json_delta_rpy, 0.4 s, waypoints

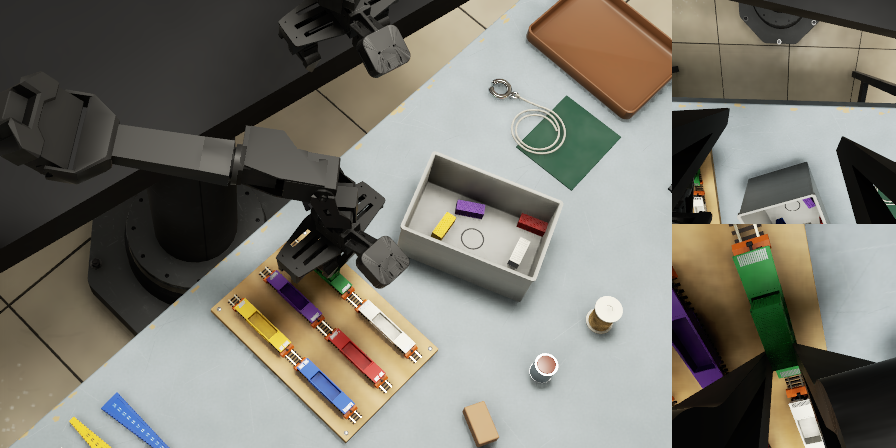R 468 -52 47, 16 3 -99, -16 99 0, 14. L 279 74 195, 0 0 -100, 6 100 0, 66. Camera 869 -449 1366, -31 30 -90, 59 81 7

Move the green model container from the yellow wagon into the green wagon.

{"right": {"position": {"x": -0.3, "y": -0.2, "z": -2.4}, "rotation": {"roll": -0.1, "pitch": 0.1, "yaw": 0.0}, "grip": 0.14}, "left": {"position": {"x": 0.0, "y": 0.0, "z": 0.2}, "rotation": {"roll": 0.0, "pitch": 0.1, "yaw": 0.0}}}
